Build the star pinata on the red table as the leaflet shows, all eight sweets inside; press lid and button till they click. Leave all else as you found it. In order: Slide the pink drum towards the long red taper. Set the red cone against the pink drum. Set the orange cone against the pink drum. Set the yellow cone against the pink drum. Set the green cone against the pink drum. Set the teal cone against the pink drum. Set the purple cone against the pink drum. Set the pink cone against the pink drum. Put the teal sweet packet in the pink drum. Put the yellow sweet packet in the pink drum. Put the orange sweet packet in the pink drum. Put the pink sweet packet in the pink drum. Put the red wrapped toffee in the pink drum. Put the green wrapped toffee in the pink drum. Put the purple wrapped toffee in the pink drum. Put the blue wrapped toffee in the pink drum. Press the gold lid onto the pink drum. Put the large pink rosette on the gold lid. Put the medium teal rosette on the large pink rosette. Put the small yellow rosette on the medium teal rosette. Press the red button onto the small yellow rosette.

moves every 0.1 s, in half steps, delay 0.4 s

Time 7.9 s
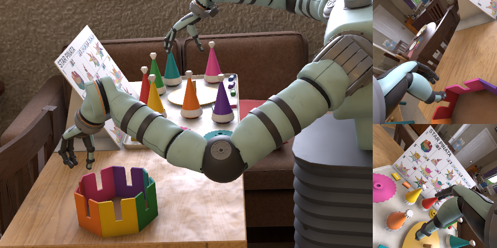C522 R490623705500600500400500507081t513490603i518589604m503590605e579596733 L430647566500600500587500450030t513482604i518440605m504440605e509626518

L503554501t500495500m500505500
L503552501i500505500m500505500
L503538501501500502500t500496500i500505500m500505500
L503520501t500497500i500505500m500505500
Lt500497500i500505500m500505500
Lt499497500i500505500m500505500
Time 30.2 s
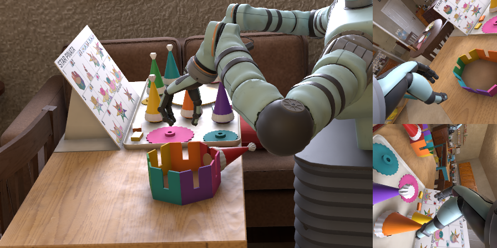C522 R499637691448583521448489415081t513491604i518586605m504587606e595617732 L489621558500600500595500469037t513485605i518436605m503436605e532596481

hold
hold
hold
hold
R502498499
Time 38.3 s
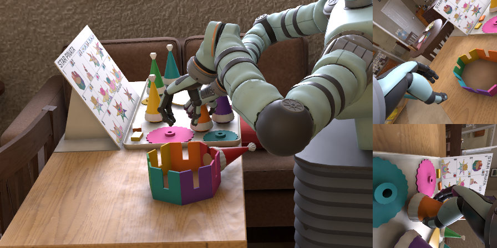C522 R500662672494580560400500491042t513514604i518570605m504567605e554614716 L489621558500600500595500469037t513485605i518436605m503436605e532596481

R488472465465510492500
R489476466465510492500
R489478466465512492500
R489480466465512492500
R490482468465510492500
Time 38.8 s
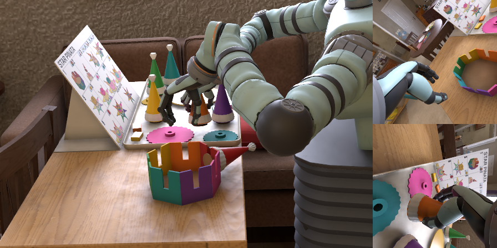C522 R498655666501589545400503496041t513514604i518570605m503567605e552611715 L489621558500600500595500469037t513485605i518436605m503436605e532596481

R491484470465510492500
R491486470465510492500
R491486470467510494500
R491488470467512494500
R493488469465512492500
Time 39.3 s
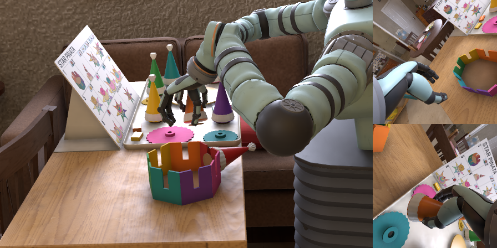C522 R495650656512598514401511505041t513514604i518570605m503567605e550609714 L489621558500600500595500469037t513485605i518436605m503436605e532596481

R494488470465510492500
R494488470465510492500
R494488467465510492500
R494488467465512492500
R496488466465512492500
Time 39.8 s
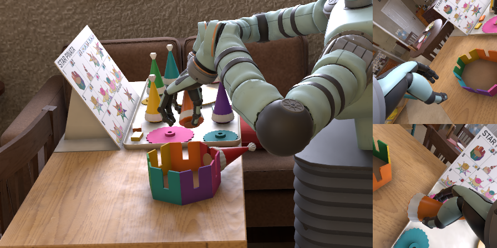C522 R492647646519596480403521510041t513514604i518570605m503567605e550612713 L489621558500600500595500469037t513485605i518436605m503436605e532596481

R496490466465510492500
R498490462467510494500
R500490461467512494500
R502492460465512492500
R504498461468510493500
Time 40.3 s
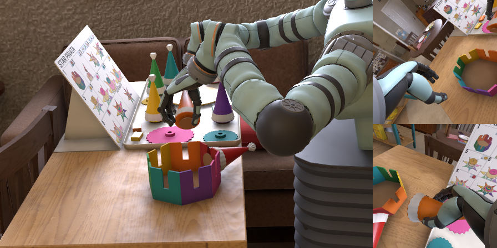C522 R490644636522583449406532511041t513514604i518570605m503567605e550618711 L489621558500600500595500469037t513485605i518436605m503436605e532596481

R504506468475508495500
R504510478482506498500
R504508488
R503502498497500499500
hold
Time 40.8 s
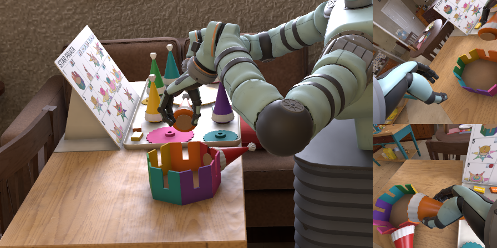C522 R489642623520559422410542509041t513514604i518570605m503567605e552628706 L489621557500600500595500469037t513485605i518436605m503436605e532596481

hold
hold
hold
hold
R502498503
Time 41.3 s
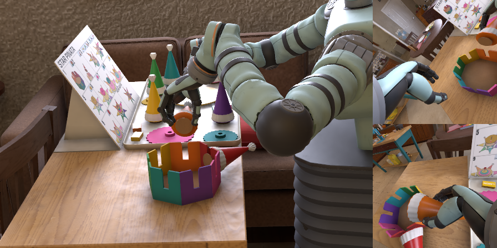C522 R489644620520554418410544507041t513514604i518570605m503567605e553630705 L489621557500600500595500469037t513485605i518436605m503436605e532596481

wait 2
R503496501
hold
R501502497t502519496i499487499m500493499
R500510493t502520495
R499516488t502521495i499486498m500492498
R501516487
R502514492
R502512496
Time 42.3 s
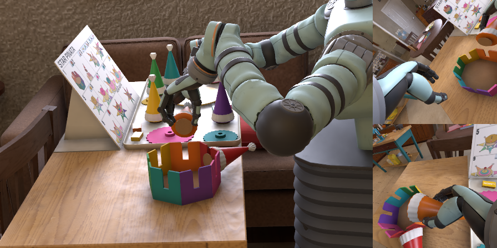C522 R489645620520554418410544507041t513514604i518569605m503566605e553631705 L489621557500600500595500469037t513485605i518436605m503436605e532596481

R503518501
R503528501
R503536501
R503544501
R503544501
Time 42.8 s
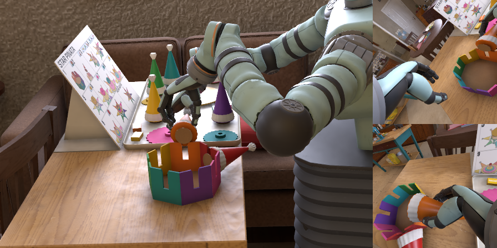C522 R488650618520554418410544507041t513515604i517569605m503566605e553633702 L489621557500600500595500469037t513485605i518436605m503436605e532596481

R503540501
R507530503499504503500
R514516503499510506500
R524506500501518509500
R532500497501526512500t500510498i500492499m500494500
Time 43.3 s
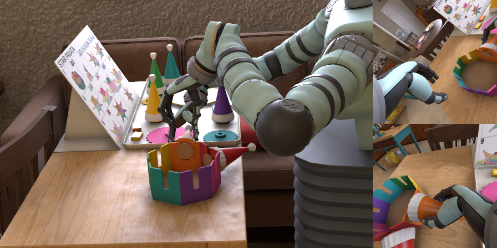C522 R489661618520554418410544507041t513515604i517569605m503566605e557639701 L489621558500600500595500469037t513485605i518436605m503436605e532596481

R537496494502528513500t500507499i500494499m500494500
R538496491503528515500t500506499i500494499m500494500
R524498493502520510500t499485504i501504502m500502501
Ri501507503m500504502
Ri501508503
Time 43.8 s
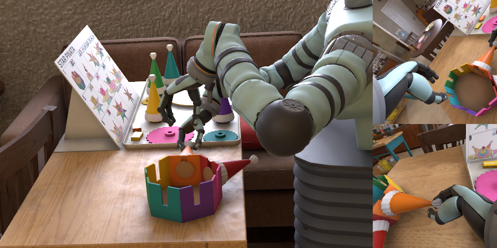C522 R493665617503555417410537521009t514535600i517555603m503557604e565646700 L489621558500600500595500469037t513485605i518436605m503436605e532596481

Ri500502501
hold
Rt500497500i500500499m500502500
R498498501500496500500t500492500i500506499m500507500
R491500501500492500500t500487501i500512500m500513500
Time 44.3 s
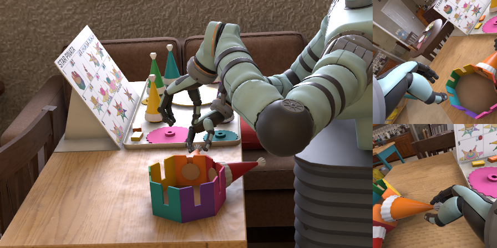C522 R497665616490557418411531532024t513522604i518559606m503558605e572652697 L489621557500600500595500469037t513485605i518436605m503436605e532596481

R489502498499490503500t500485500i500515500m500515500
R490502492499490503500
R493498486499490503500
R495498479500490500500
R496498469500490500500
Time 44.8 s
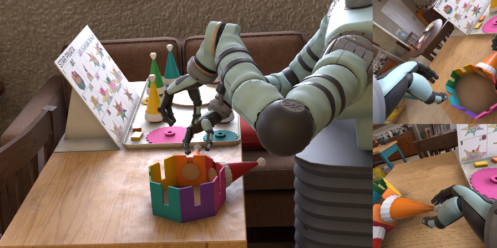C522 R495666616494556418409531528048t513510605i518570606m503570606e570651698 L489621557500600500595500469037t513485605i518436605m503436605e532596481

R497496463499490503500
R497496461498490501500
R496494459500490500500
R495496465501494502500
R498496472501496502500
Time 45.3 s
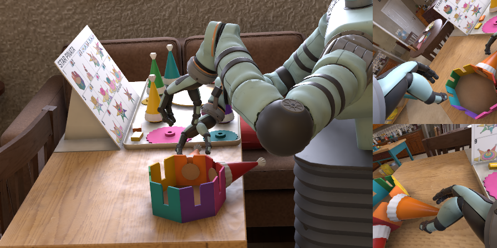C522 R493666610501556417407530520059t513504604i518575605m503575605e566650696 L489621557500600500595500469037t513485605i518436605m503436605e532596481

R500496478
R500496486
R503496493498500501500
hold
hold
